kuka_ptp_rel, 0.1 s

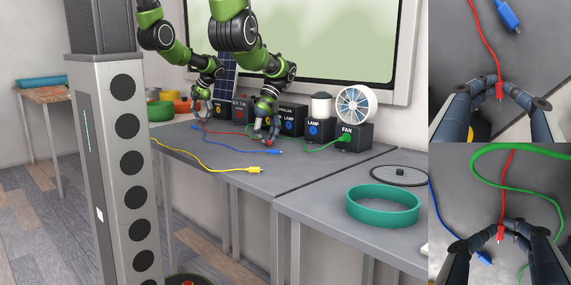R joints -22 7 67 16 -110 23, 391 -66 24, 2 2 -100, 100 -2 2, 6, tips 0 -11 144, 12 13 146, -12 11 146. L joints 15 8 65 -37 -89 -64, 434 386 19, 0 0 -100, -58 82 0, 5, tips 0 11 144, 12 -11 146, -12 -11 146. Torso joints 824. Base. Camera -437 -927 371, 55 78 -28, 81 -59 -5

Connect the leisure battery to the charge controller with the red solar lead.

R: PTP_REL {A1 -0.58, A2 -1.73, A3 4.00, A4 -1.39, A5 -0.34, A6 -2.67}
R: GRIP(0.0)
L: PTP_REL {A1 -0.12, A2 -0.69, A3 2.16, A4 -0.09, A5 -0.86, A6 -1.53}
L: GRIP(0.0)
